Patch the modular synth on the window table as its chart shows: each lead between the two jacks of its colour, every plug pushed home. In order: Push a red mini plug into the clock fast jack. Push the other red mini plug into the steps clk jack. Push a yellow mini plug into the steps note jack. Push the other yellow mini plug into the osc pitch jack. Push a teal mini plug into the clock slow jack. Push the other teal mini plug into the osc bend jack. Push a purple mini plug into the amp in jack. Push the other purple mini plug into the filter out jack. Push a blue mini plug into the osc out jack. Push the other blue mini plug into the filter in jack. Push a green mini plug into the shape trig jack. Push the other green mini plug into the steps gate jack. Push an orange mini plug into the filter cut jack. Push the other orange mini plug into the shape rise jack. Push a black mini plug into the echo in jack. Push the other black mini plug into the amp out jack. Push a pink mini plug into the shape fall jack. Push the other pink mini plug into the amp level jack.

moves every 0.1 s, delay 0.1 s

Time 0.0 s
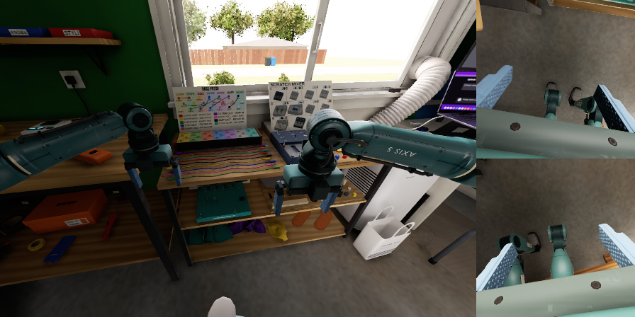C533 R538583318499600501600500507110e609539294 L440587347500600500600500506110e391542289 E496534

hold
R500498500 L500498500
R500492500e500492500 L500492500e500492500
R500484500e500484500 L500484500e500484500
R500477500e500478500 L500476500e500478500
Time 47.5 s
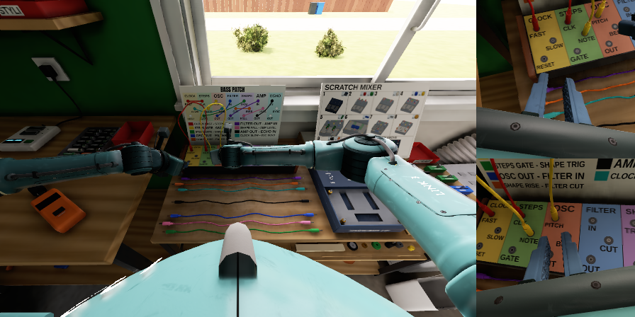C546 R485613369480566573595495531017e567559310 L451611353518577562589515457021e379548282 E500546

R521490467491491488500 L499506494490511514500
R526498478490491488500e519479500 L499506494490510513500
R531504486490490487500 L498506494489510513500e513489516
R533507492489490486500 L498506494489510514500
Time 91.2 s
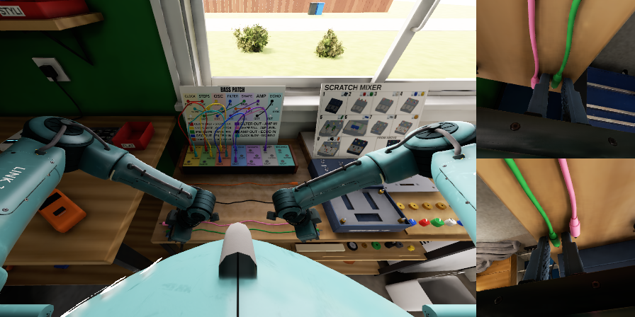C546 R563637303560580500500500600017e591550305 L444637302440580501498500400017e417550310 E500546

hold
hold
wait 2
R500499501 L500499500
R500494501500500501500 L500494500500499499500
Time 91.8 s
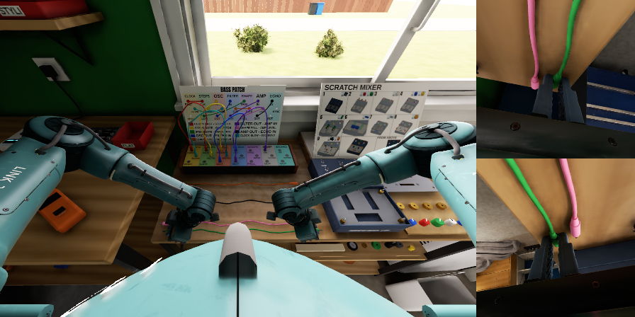C546 R563637303560580500500500600010e591550305 L444637302439580501498500400009e417549310 E500546

R499484500502501503500 L501484500502498497500
R497475499504503505500 L503475500504496495500
R496469501506507508500 L504469501506494492500
R496467502508509511500 L504467502508491490500
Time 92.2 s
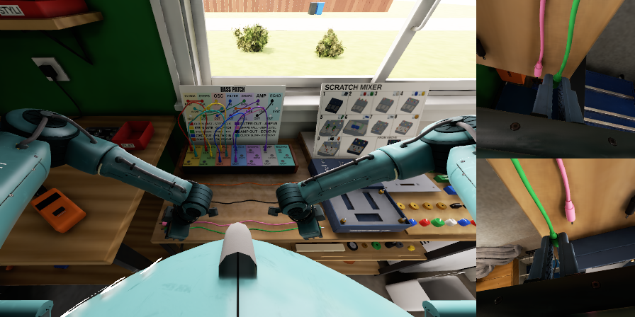C546 R562630302556583502503496600009e594546303 L445630302444583502502504400009e413545309 E500546

R496472504509510512500 L504472504510490488500
R496480506510510513500 L505480506510490487500
R495489508510510513500 L505488509510490487500
R495493510510510513500 L505493511510490487500
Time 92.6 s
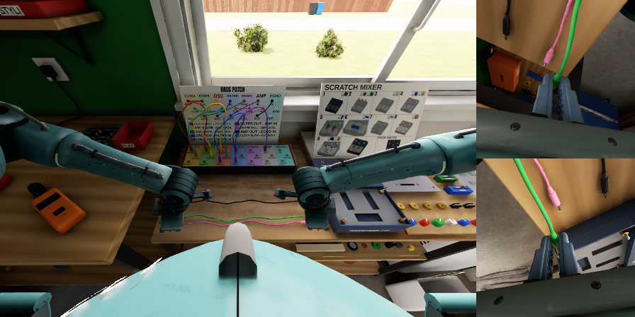C546 R560619305541591507519484597009e605539296 L447620304459591507518515403009e402538304 E500546

R495496511510510513500 L504495512510490487500
R495495511510510514500 L504496511510490487500
R495495511510510514500e518498481 L505495511511490486500e481497484
R495495511510510514500e515498482 L505495511511490486500
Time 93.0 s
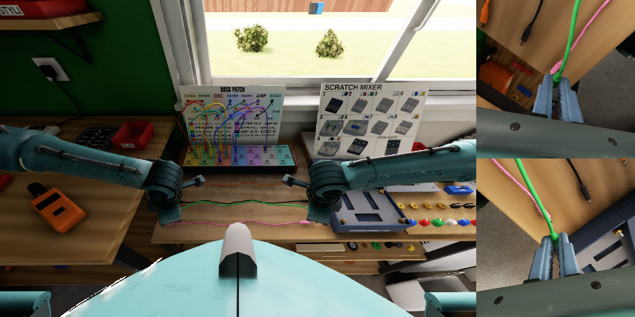C546 R558617309524596515537476590010e613538289 L449617309475596515535524410009e393537298 E500546

R496495511510510513500 L504495512510490487500
R496494511510510513500 L504495512510490487500
R496494512510510514500 L504494512510490487500
R495494512510510514500 L504494512511490486500
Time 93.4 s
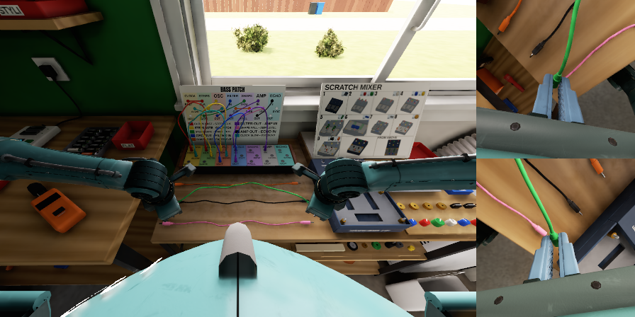C546 R556615314509596527554473579010e619538281 L451615314491596527553528420009e386537291 E500546

R495494511510510513500 L504494512511489486500
R496494511510511513500 L504493512510490487500
R497493512510511514500 L504493512510490487500
R497493512510510514500 L503493512510490487500
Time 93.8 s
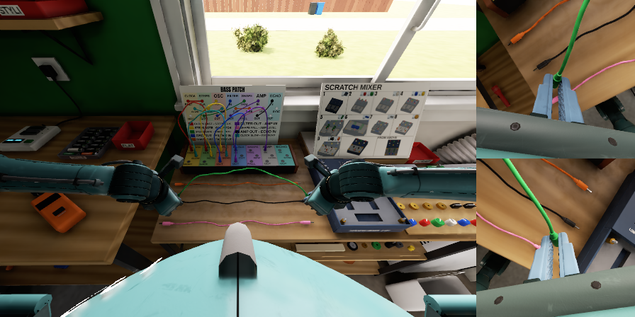C546 R555612319496591540571474566010e624540273 L452612319504591540570526433009e380539284 E500546

R496493512510510513500 L503493512511490487500
R496493512510510513500 L503493513511490487500
R495493513510510513500 L504494514510490487500
R492493515510509513500 L504494517510490487500
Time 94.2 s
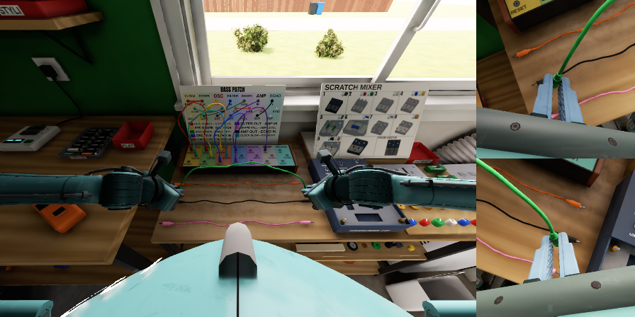C546 R553609324486583554584480551009e627542267 L454609324514583555583520448009e376542278 E500546

R484495521509508511500 L506498527509491488500
R475497527507507509500 L508502537509492489500e507507511
R467498534506507508500e477510540 L511506546508492490500
R462499537506506507500e470512544 L512507550508493490500
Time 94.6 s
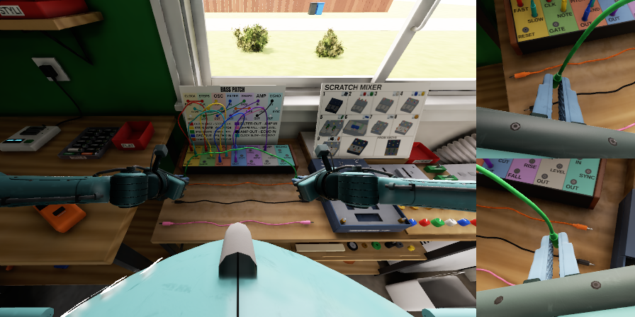C546 R545607333481573565591489539009e625546271 L457609336519572567592511461009e377546278 E500546

R460499538506505507500e467511542 L512508551507494491500
R461499538505505507500e465513537 L511509550506494492500
R463500539505505506500 L511510546505495494500
R467502539505504505500 L511510541504497496500
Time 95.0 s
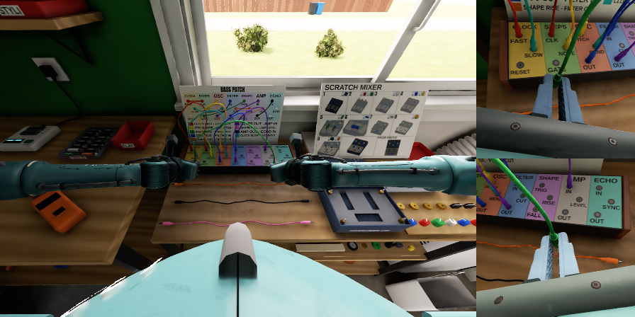C546 R529607349480566572595495531009e612550288 L462612357521563575596502471009e384551287 E500546

R474506539504503504500 L508508531
R482508541502502503500e474508517 L505506520501499499500
R487511542e476504515 L502503510
R488512542501500501500e475505514 L501501503
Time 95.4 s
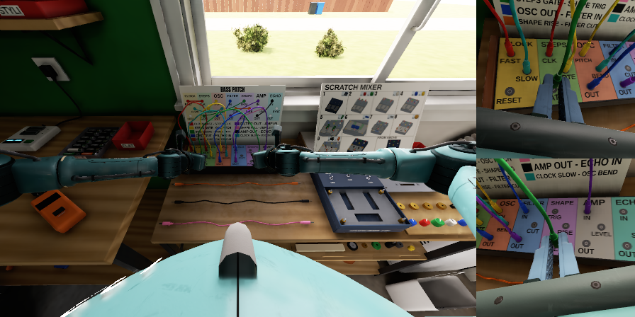C546 R519610366479562576596499527009e599556298 L465616368521560577596500473009e391555293 E500546

R489512540501500501500e476506512
R491512538501501501500e476505511
R494509530
R496506519501500500500
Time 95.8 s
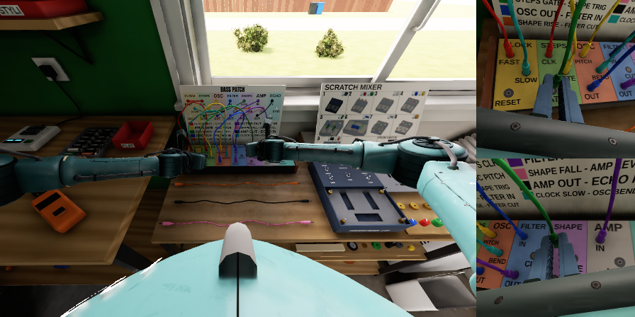C546 R514615382479560577597501526009e589558303 L465616369521560577596500473009e391556293 E500546

R499502509
R500501503
hold
hold
hold
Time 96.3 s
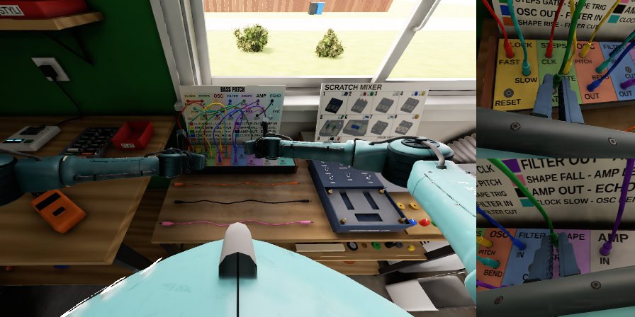C546 R514616386479560577597500526009e585559305 L465616369521560577596500473009e391555293 E500546

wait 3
R501503500 L501503500
R501506500 L501507500
R501507500 L501508500
R499506500 L500507500
R499506500 L500507500
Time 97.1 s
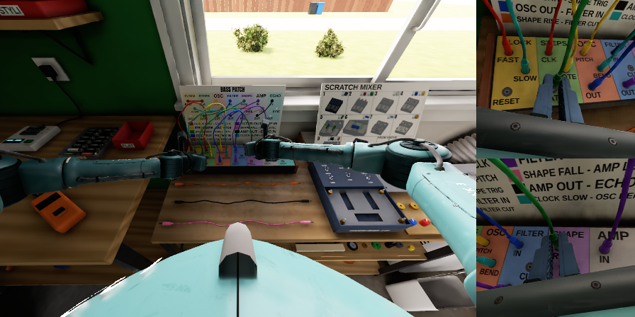C546 R514618386479560577597500526009e585560304 L466618369521560577596500473009e392557293 E500546

R500506500 L500507500
R501506500
hold
hold
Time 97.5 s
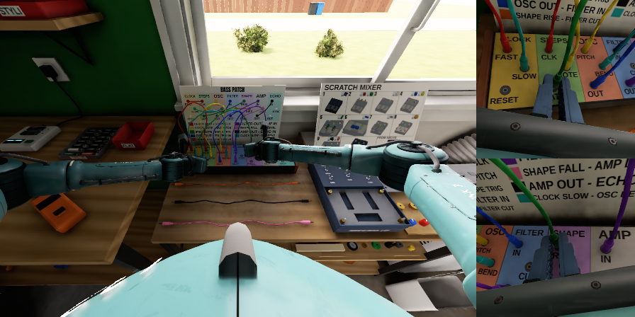C546 R514618386479559578597500526010e585561305 L466620369521560577596500473009e392558294 E500546

R501502500
R500498500
R500497501
R500497502
R500501502
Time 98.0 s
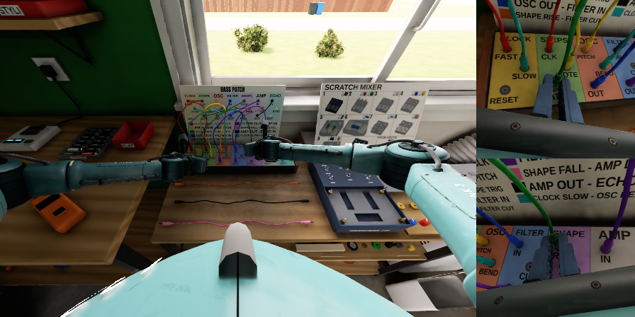C546 R514618386479560577597500526010e585560305 L466620369521560577596500473009e392558293 E500546

R500504501
R499506500
R500505500
R500504499
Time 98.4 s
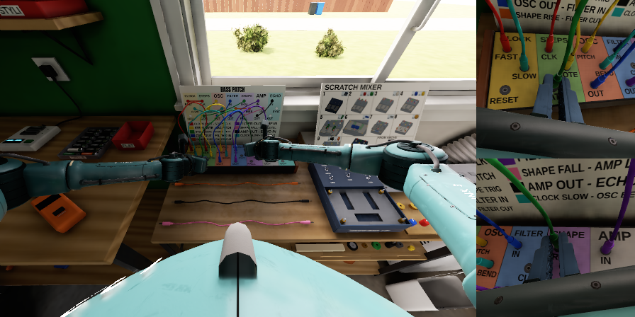C546 R514619387479560577597500526010e584561305 L466620369521560577596500473009e392558293 E500546

hold
hold
R501507499 L500506500
R501511499 L499511499
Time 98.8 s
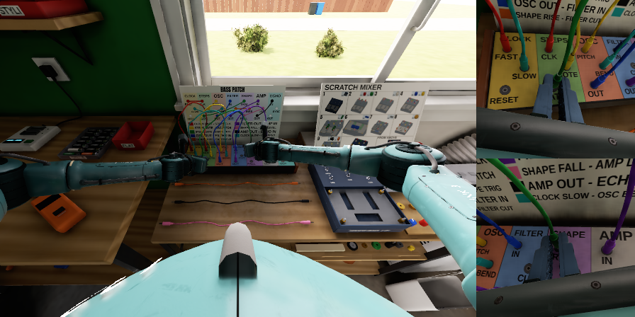C546 R514619387479559578597500526010e584562304 L466620369521560577596500473009e392558293 E500546

R500514498e497503500 L499513499
R500514497 L499513499
R501515497 L499515498
R502517497 L499516498
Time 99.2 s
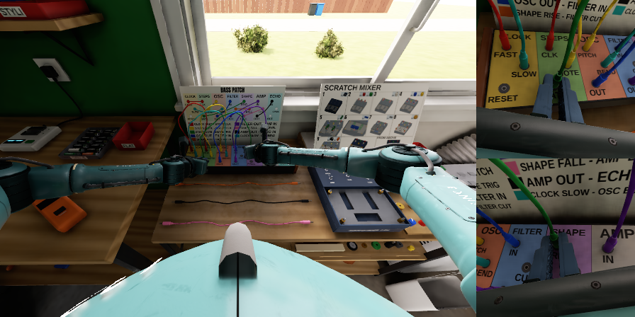C546 R514621387479558579597500526010e583563305 L466622369522558578596500473009e393560294 E500546

R501513498 L499513498
L499512499e503497504
R500506499 L499506499e501493504
R500501500 L500501500e500493503
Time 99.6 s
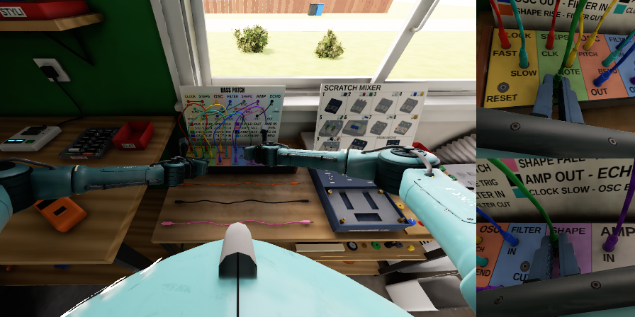C546 R514622387479557579597500526010e583564305 L466622370522558579596500473009e393561294 E500546

R500499500 L500499500
hold
hold
hold
hold
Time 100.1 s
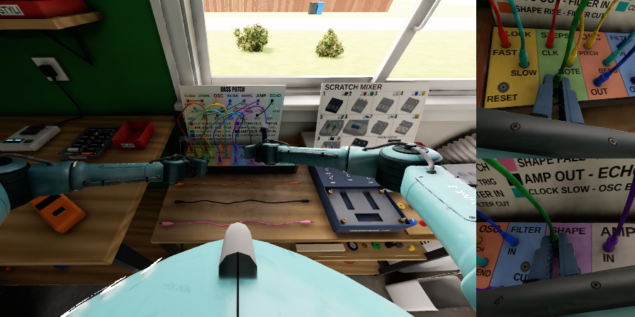C546 R514622386479560577597500526010e583562304 L466622369521560577596500473009e393559294 E500546

hold
L500498499
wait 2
R500499499500500500510 L500498499500500500510
R500499499500500500507 L500498499500500500508
hold
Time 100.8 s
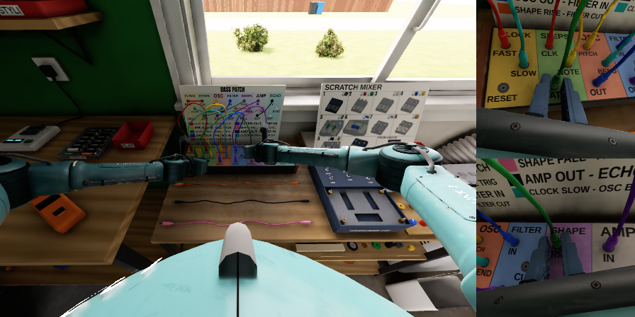C546 R513622386479560577597500526019e583562304 L466622369521560577596500473018e393559294 E500546

hold
R501500500
R502498497 L499498497
R502495493 L498495493
R504491484499500499500 L496490486500501501500
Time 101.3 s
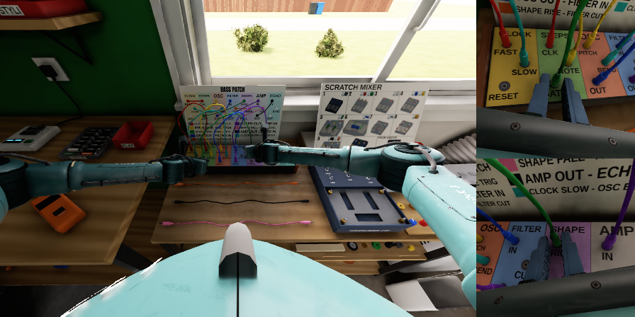C546 R514621385479560577597500526017e584562304 L466621368521560577596500474017e393558293 E500546

R506486476498498498500 L495486480499502502500
R510483466497496495500e524482494 L492483476496504505500
R512482459495495493500e525475494 L491483475493506508504
R513481454493494491500 L491488480491508511500
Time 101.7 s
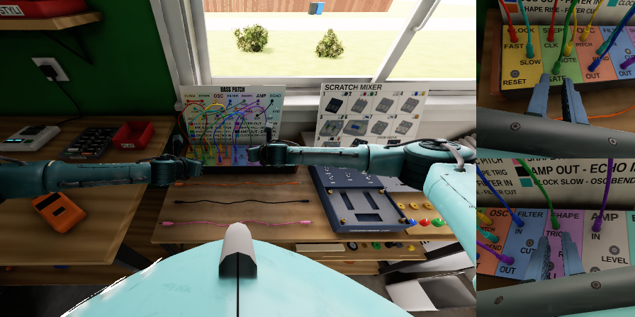C546 R517615374479563575595497530017e591558302 L463615359521564574595504469017e388554290 E500546

R513482454492493490504 L492495487490509512500
R514488462491491489500 L493501492490510513500
R514494472490491488500 L493504494490510513500
R515501483490490487500 L492505496490510513500e507481509
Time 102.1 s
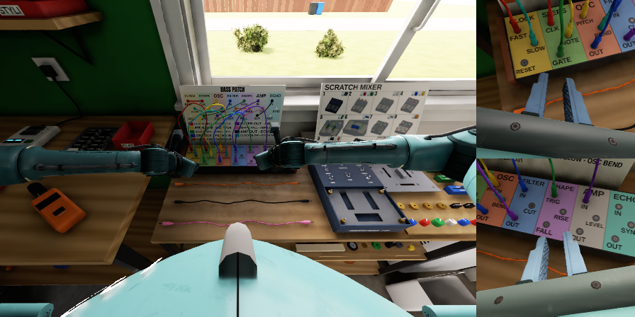C546 R523608357481574565590487541021e601548299 L459613354518576562588515456021e385545290 E500546

R515506491489490487500 L492505496489510513500e508480510
R516508495489490486500 L492505496489510513500
R516507496489490486500 L492504495490509513500
R516508495489490486500 L491504495490509512500
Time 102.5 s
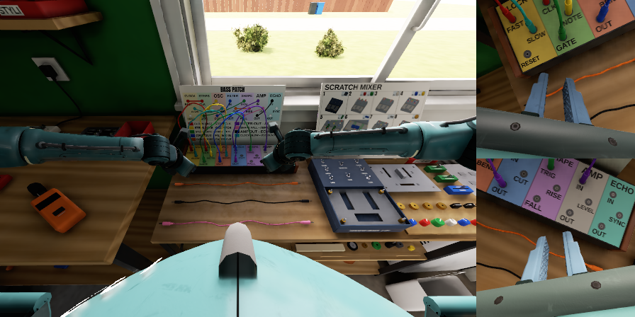C546 R529611353488586551580478556021e602541299 L456615352510587548577524441021e389538294 E500546

R516507495490490487500 L491504495490510513500
R516507495490490487500 L492504496490510513500
R517507496490490486500e492489505 L492504496490510513500e508496507
R517507496489489486500 L491504495489510513500e515491511
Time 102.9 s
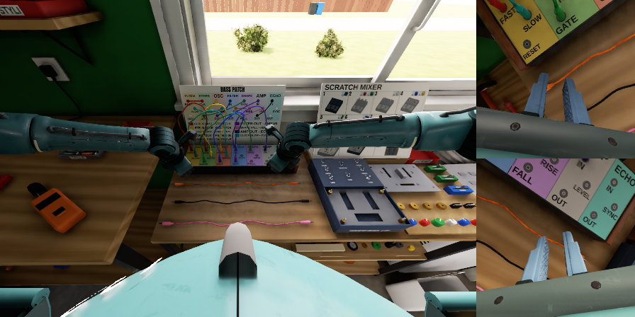C546 R535613351499593536566473570021e600537300 L452617350499594535563528427021e393534297 E500546

R517506496490489486500 L490503495489510513500
R517505495490490487500 L491502496490510513500
R517506495490490486500 L491503495490509513500
R516505496490490486500 L491502496490509513500
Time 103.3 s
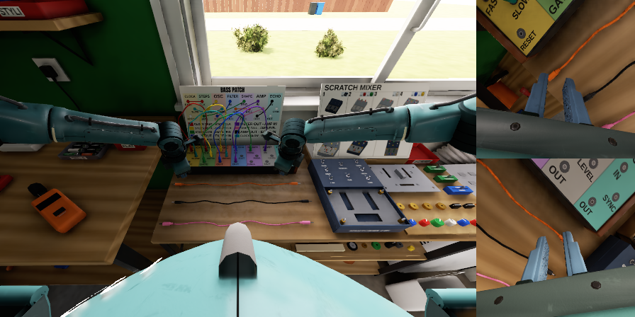C546 R543616349513596523549474583021e596534302 L448619348485597521546526415021e398531301 E500546

R517506496490490486500 L490502496490510513500
R518506496489490487500 L490503496490510513500
R517505496489490487500 L490502496490510513500
R517505496490490486500 L491502497490510513500
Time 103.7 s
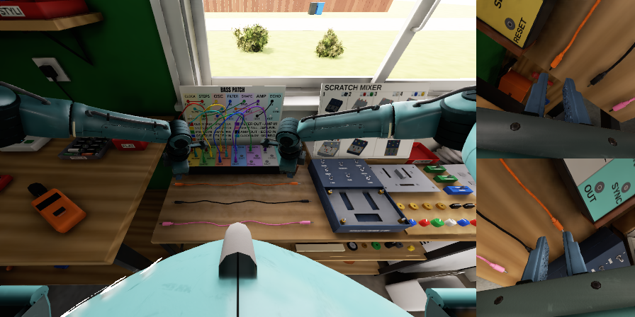C546 R550619347529595511531479593021e592534305 L444620347469594511529521407021e405531305 E500546

R517505497490490486500 L491503497490510513500
R515509499490490486500 L492508499490510513500e516512508
R512514501490490487500 L493514501491509513500e519518509
R507520504491490487500 L495520504491509512500e523522510
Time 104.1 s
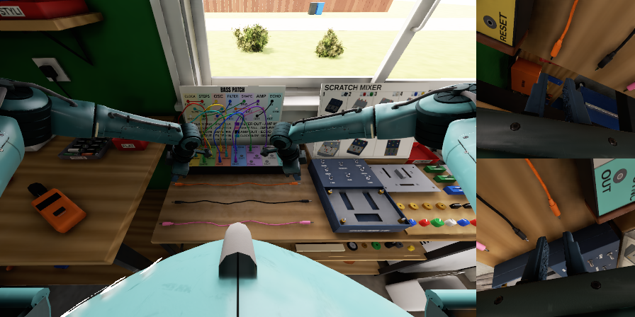C546 R556622346547588503514489598021e586535308 L441622346453588504512511401021e412532309 E500546

R504523507492491488500 L497522507491509511500
R502520506494493491500 L498519506493507509500e518525505
R501513504496495494500 L498513504496504506500
R501506502498498497500 L499506501
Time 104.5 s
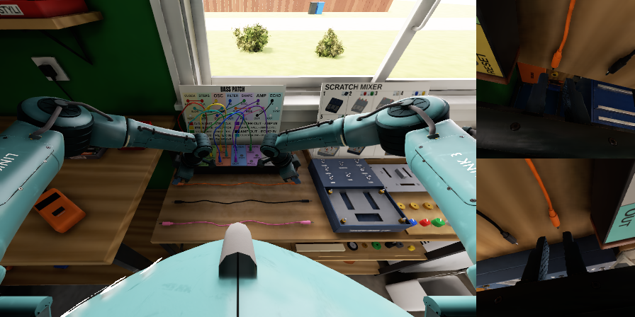C546 R558630348559581500502499600021e575542311 L440630348441581500501500400021e421542311 E500546

hold
hold
hold
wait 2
L500501501
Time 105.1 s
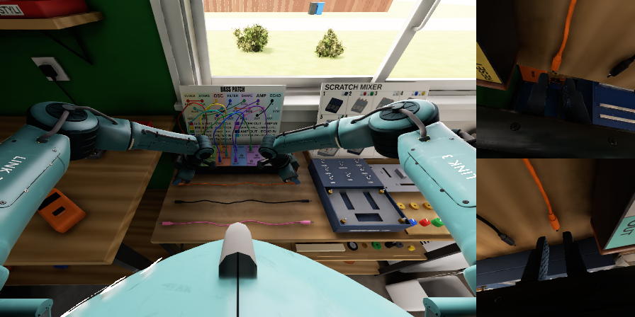C546 R558631349560580499501500600021e573543311 L439631348440580500500500400021e422544312 E500546

hold
L500501500
hold
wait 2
R499505501500499500496 L500505501500501500496
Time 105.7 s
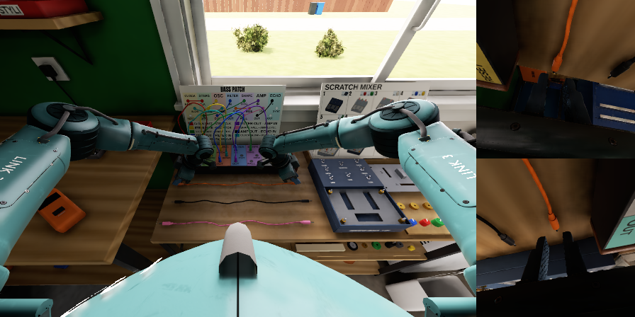C546 R558631349560580500501500600021e573543311 L439631349440580500500500400021e422544312 E500546

R499510502 L500510502
R499512501 L500512502
R499511501 L500511501
R499511500 L500511501
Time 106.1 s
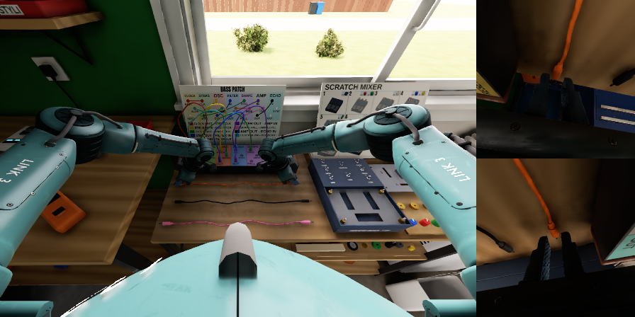C546 R558634349560580500500500600017e572546311 L439634349440580501499500400017e423546312 E500546

R500511500e500512498 L500511500
R500507500e502510498 L500507500
hold
hold
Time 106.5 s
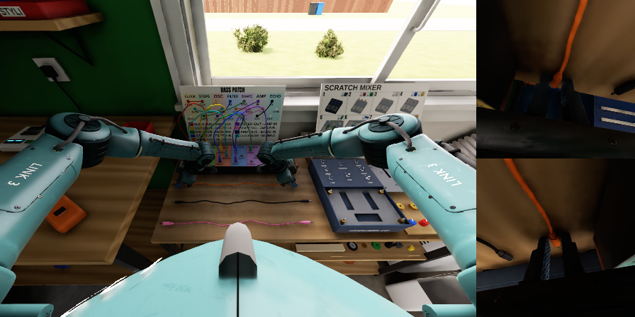C546 R557637350560580500500500600017e572550311 L439638350440580501499500400017e425549312 E500546

R500503500500500500483 L500503500500500500483
hold
hold
hold
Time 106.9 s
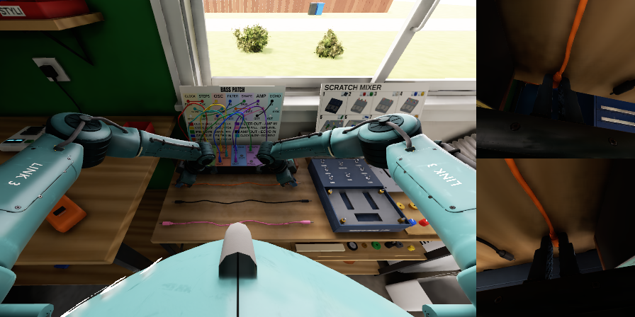C546 R557637350561580500500500600010e572550311 L440637349439579501499500400009e425549312 E500546

hold
hold
R501499501 L500499501
R500494501500500501500 L501494501500500499500
R499484501502502503500 L502484501502498498500
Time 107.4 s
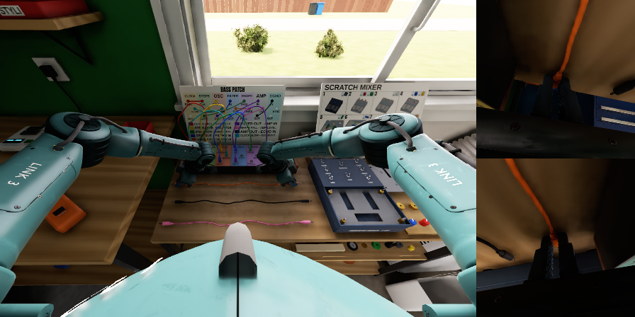C546 R558637349560580500500500600009e572550311 L440637349440580501499500400009e425549312 E500546

R497474500504504505500 L502475500504496496500
R496467500506507508500 L503470500507493494500
R496467500508509511500 L503470500509490492500
R496473500509510513500e528478492 L504473501511489491500
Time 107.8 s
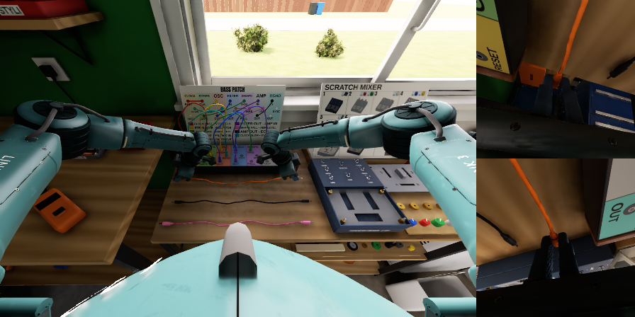C546 R556626350553585502507493600009e578543310 L441627349445583503506508400009e419543311 E500546

R496481499510510514500 L503479500512488490500
R495488499510510514500 L503487500512488490500
R495493499510510513500 L503492500512488490500e483491492
R495495499510511513500 L504495499511488490500
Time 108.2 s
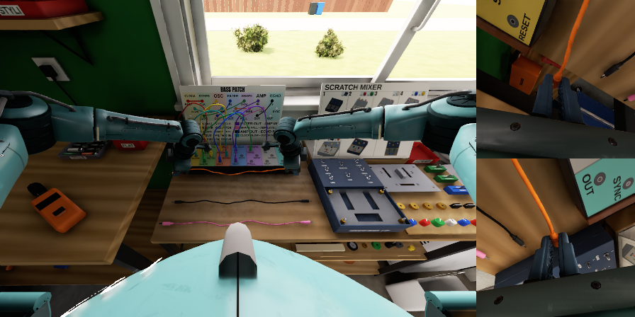C546 R554619349536593509524482595009e590536306 L442619349457590509525522406009e410537308 E500546

R495495498510511514500 L504495499511488490500
R496495499510510514500 L503496499512488490500
R496495499510510514500 L503496500512488490500
R496495499510510513500 L503495500512488490500
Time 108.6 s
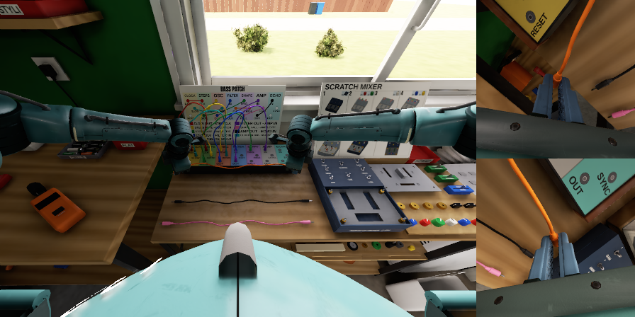C546 R553616349520596518542475587009e599536301 L443617349468593518545532416009e403534304 E500546

R496495499510510513500 L503495500512488490500
R495494499510510514500 L503495500512488490500
R496494499510510514500e519501484 L504495499512488490500
R496494499510510514500 L503495499512488490500
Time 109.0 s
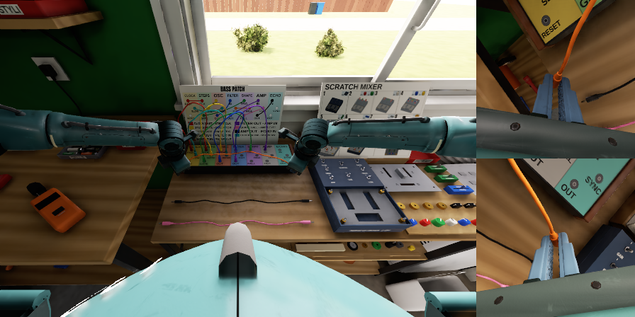C546 R551614349505595531559473576009e607537294 L445615349477593529563537432009e397535300 E500546

R496494500510510513500 L503495500512488490500
R496494500510510513500 L502495500512488490500
R496493500510511514500 L503494500512488490500
R497493499510511514500 L502494500512488490500
